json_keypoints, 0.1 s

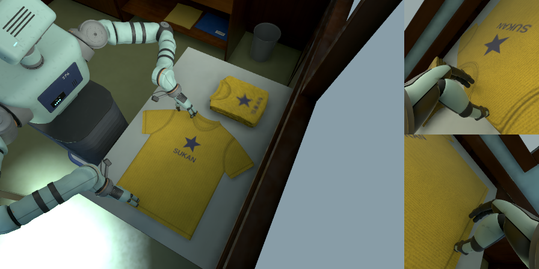R 538 -212 31, 0 0 -100, 100 0 0, 56, tips 13 5 105, 18 73 105, 3 73 105. L 540 217 30, 0 0 -100, -100 1 0, 56, tips 13 -5 105, 18 -73 106, 4 -74 105. Base. Camera 846 -211 912, -19 38 -91, 88 47 1
{"right": {"points": [537.9, -211.8, 150.5, 499.7, -211.8, 30.6, 575.7, -211.8, 30.4], "thumb": [12.7, 4.7, 104.7], "index": [17.8, 73.3, 105.3], "middle": [3.4, 73.4, 105.3]}, "left": {"points": [539.9, 216.9, 150.4, 501.8, 217.2, 30.5, 577.5, 216.6, 30.3], "thumb": [12.7, -5.1, 104.6], "index": [17.7, -73.2, 105.6], "middle": [3.6, -73.7, 105.3]}, "base": [0.0, 0.0, 0.000]}

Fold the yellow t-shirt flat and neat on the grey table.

{"right": {"points": [538.0, -212.2, 142.9, 499.8, -212.2, 23.0, 575.7, -212.2, 22.9], "thumb": [12.8, 4.5, 104.7], "index": [17.7, 73.7, 105.7], "middle": [3.5, 73.5, 105.3]}, "left": {"points": [540.0, 216.6, 142.8, 501.6, 216.8, 22.9, 577.7, 216.3, 22.7], "thumb": [12.9, -4.7, 103.8], "index": [17.7, -73.3, 105.6], "middle": [3.5, -73.9, 105.3]}}
